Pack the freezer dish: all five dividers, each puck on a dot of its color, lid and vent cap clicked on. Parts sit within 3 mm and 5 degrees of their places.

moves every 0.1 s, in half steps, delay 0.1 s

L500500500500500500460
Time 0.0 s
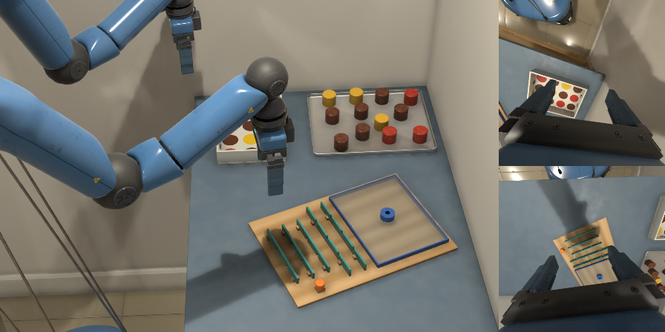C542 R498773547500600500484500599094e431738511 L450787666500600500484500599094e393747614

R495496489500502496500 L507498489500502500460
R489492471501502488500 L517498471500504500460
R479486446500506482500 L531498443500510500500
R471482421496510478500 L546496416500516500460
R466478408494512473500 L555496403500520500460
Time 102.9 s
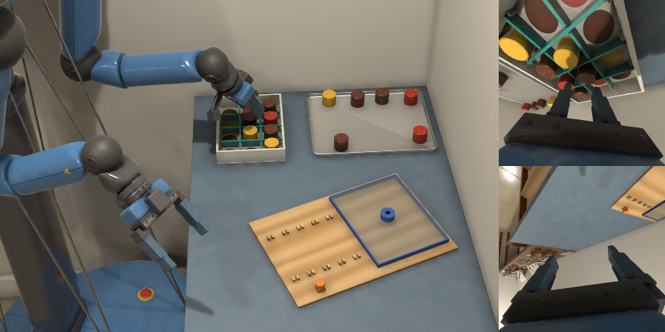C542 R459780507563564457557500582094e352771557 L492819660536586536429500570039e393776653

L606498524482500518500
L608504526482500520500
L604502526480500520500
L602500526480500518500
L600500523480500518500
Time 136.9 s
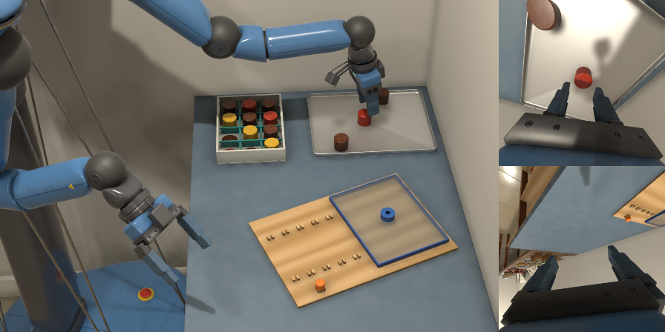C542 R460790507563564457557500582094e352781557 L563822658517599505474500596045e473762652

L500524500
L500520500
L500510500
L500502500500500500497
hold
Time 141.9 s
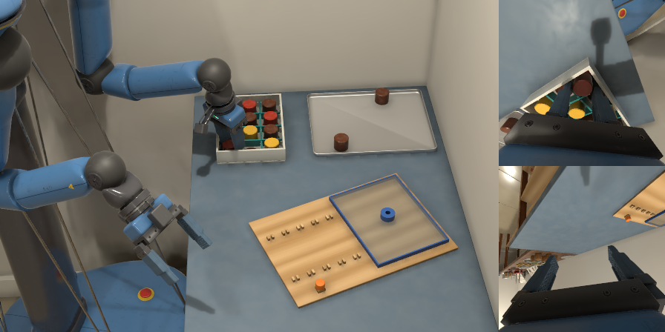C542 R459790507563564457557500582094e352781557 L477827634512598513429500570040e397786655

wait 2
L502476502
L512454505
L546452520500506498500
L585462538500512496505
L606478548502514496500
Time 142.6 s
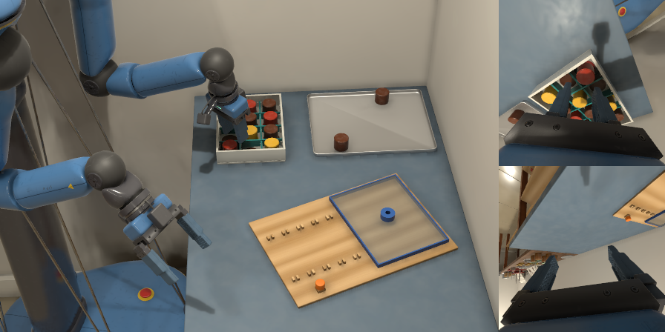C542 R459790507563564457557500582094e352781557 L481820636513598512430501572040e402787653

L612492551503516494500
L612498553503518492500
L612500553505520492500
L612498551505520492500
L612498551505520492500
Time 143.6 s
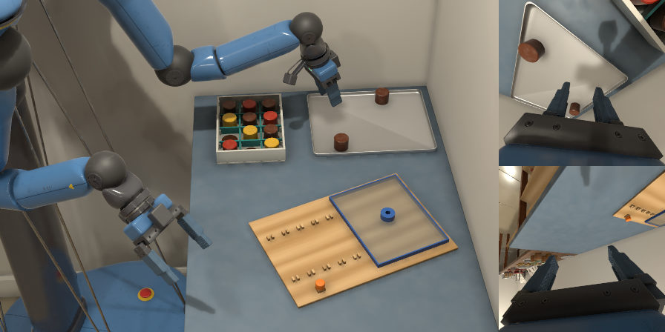C542 R460790507563564457557500582094e352781557 L542817664528595511459502591045e448779653

L612500549505516492500
L604506546505512494500
L591512541503510494500
L560520526502508496500
L529522511
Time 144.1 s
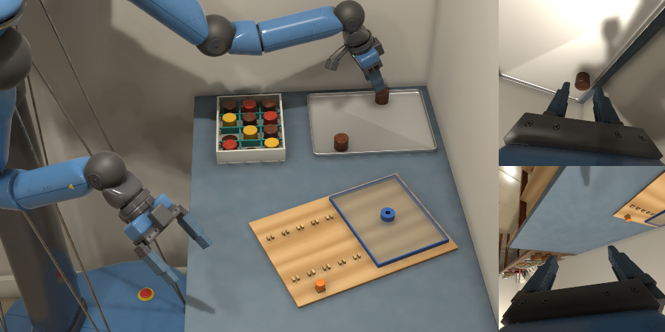C542 R460790507563564457557500582094e352781557 L571818677535593510472500596045e471763659

L508516503
L500506498500500498500
L500500498
hold
hold
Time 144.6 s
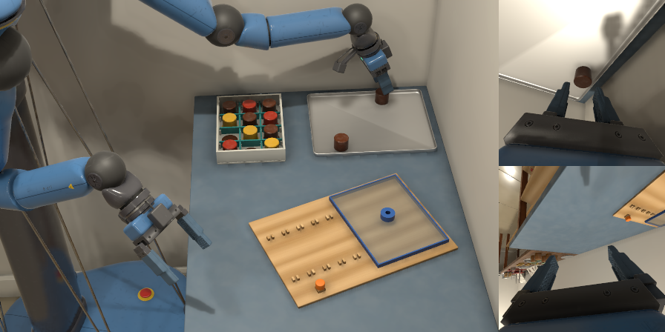C542 R459790507563564457557500582094e352781557 L575821678536593510474500596045e475759660

hold
L500512500
L500524500500500500497
L500526500
L500522500
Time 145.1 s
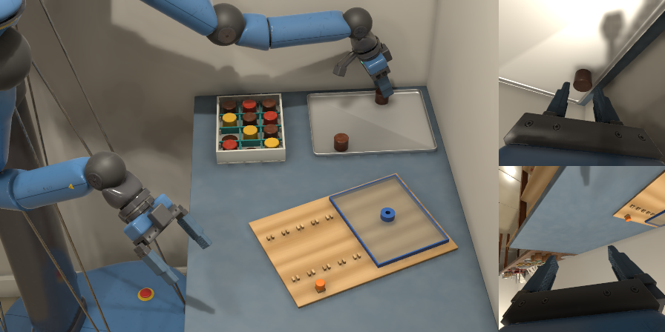C542 R459790507563564457557500582094e352781557 L575825678536593510474500596045e475759660

L500512500498500498497
L500504500
L498500500500500500497
hold
L500498500500500500497
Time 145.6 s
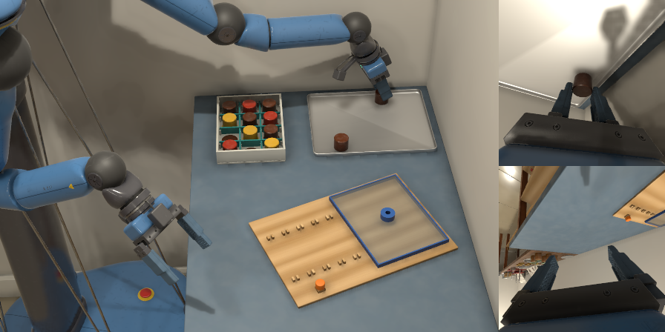C542 R459790507563564457557500582094e352781557 L575827678536593510474500596036e476758661

hold
hold
hold
L500480500
L498456498
L483432492500502500500
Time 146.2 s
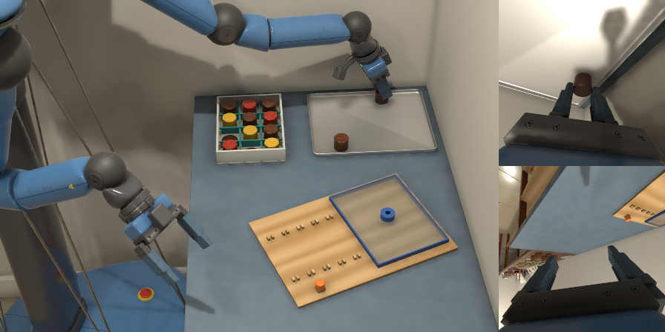C542 R460790507563564457557500582094e352781557 L575825678536593509474501596034e475759661

L459422486500504500500
L428446475500506500500
L403478467500506502500
L391496462500508502500
L391500462500508500500
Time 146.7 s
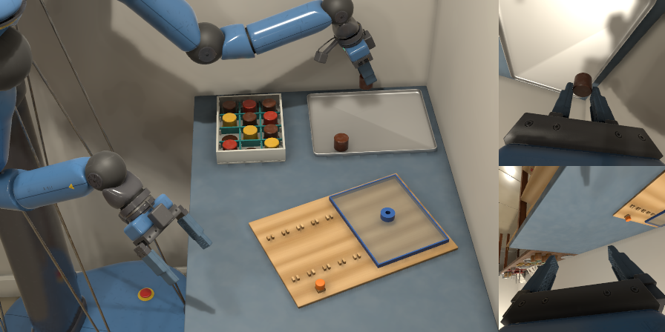C542 R460790507563564457557500582094e352781557 L560811674537593508477500597034e461771658

L391502462500508500500
L389502461500510502500
L389502461500510502500
L389504461500510502500
L389504459500510502500
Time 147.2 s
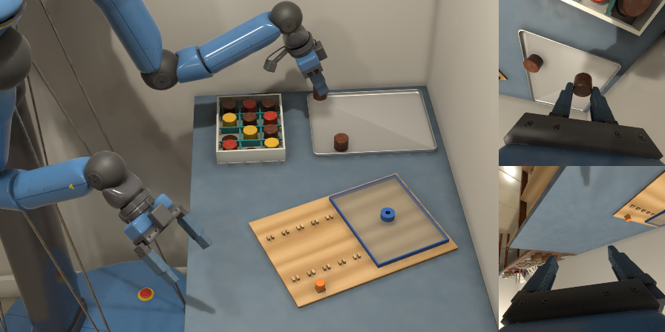C542 R460790507563564457557500582094e352781557 L530811663538593505485500599034e434784653

L391502462500510500500
L391502462498510500500
L389502461498508502500
L389502461500508502500
L393504462500508500500
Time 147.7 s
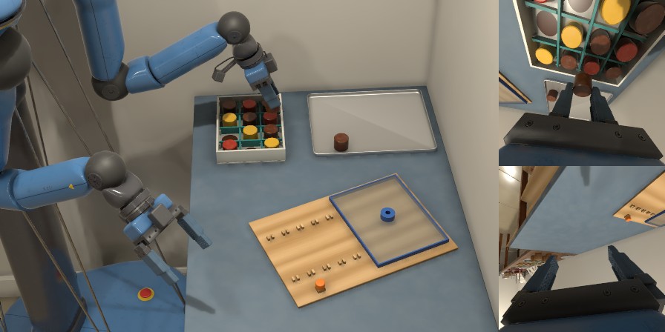C542 R460790507563564457557500582094e352781557 L500811653538593502494501600034e405787650

L401510465500506500500
L414518472500506500500
L445524483
L477524492
L494516497
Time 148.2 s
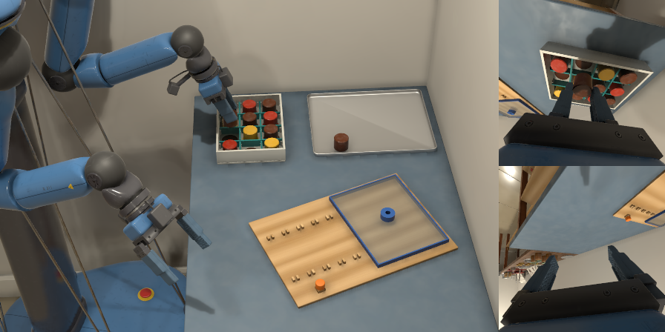C542 R459790507563564457557500582094e352781557 L476814645538592500499500600034e378781654

hold
hold
hold
hold
L502510498
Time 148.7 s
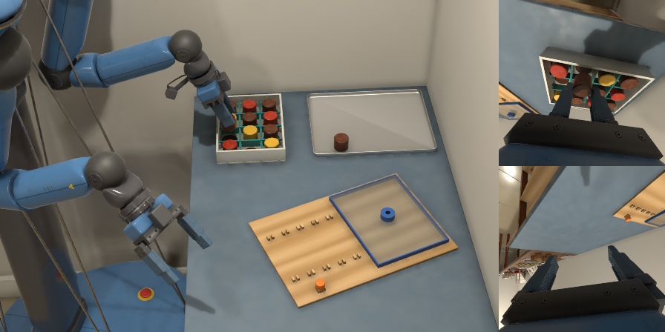C542 R460790507563564457557500582094e352781557 L476816645538593500499500600034e376781654

L502524498
L502536500
L500542500
L500534500
L500520500500500500505
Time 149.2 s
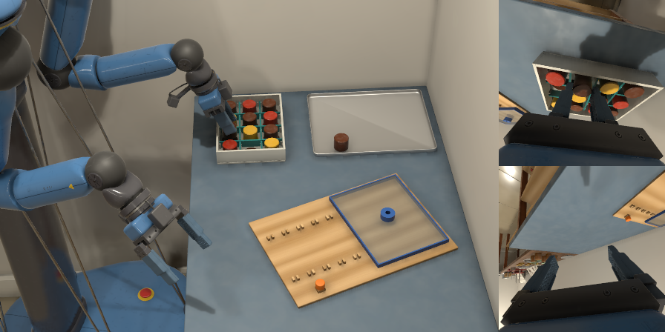C542 R460790507563564457557500582094e352781557 L476824645538593500499501600034e375780655

L498510500
hold
hold
hold
hold
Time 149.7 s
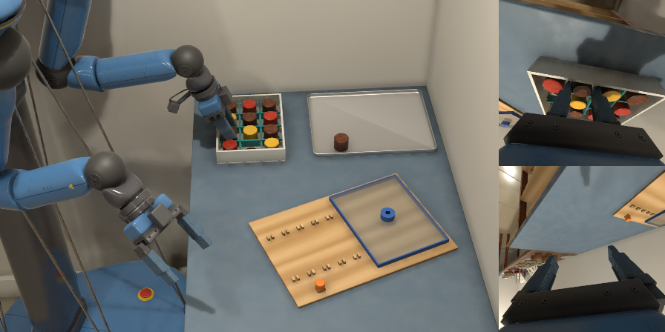C542 R459790507563564457557500582094e352781557 L476827645538593500499501600039e375780655

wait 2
L502478500
L510456499500502500500
L545450494498512500500
L579458489496524500506
L600476485496532498500
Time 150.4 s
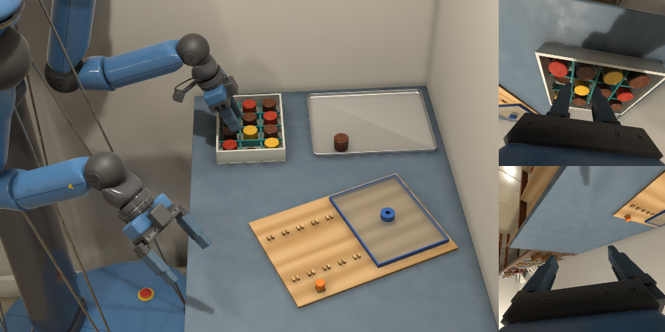C542 R459790507563564457557500582094e352781557 L482818644538592496506502600039e380782653

L606492484496536496500
L604498484496538496500
L600498483497538494500
L598498483497538492500
L600498485497538490500
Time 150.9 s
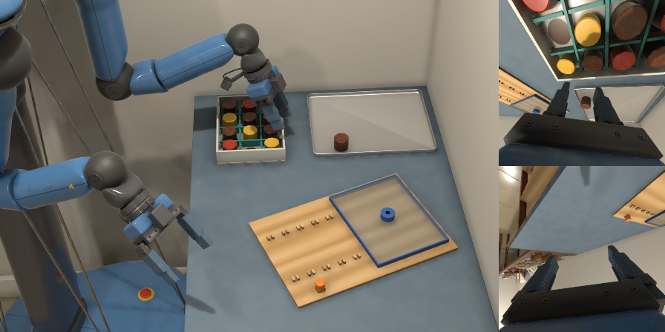C542 R460790507563564457557500582094e352781557 L511816639537591480540504592045e410787650

L604498484495536487500
L604498484495534489500
L598504485497528490500
L587512488497522490500
L557520491499514492500
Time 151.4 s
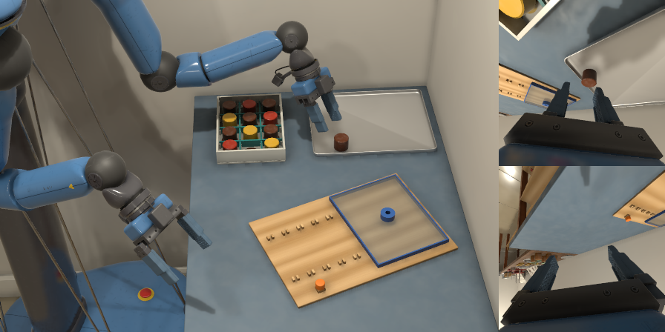C542 R460790507563564457557500582094e352781557 L538817635537586465567502575045e436783651

L524522496500506496500
L504516498500502498500
hold
hold
L500500500
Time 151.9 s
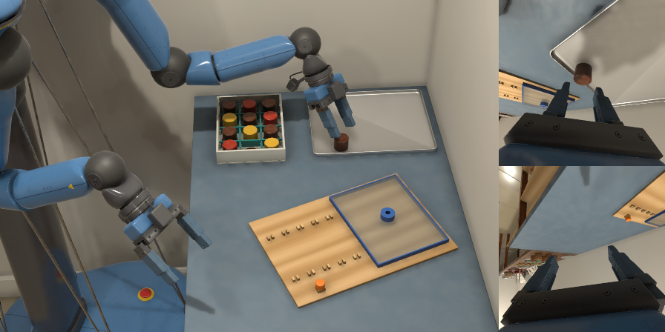C542 R459790507563564457557500582094e352781557 L544821634538585462571500571045e443781652

hold
hold
hold
L500512498
L500524496500500500497
L500526498
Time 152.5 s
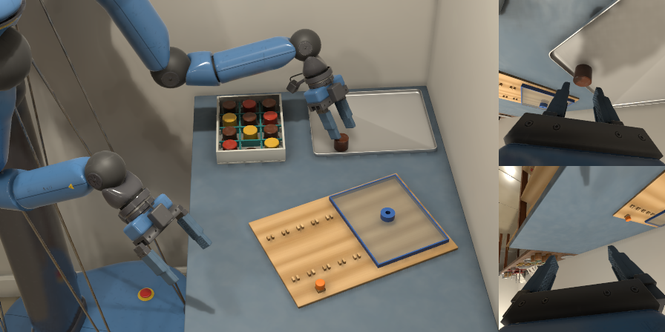C542 R459790507563564457557500582094e352781557 L544823634538585463570500571045e443781652

L498522500
L498514500
hold
hold
L500498500
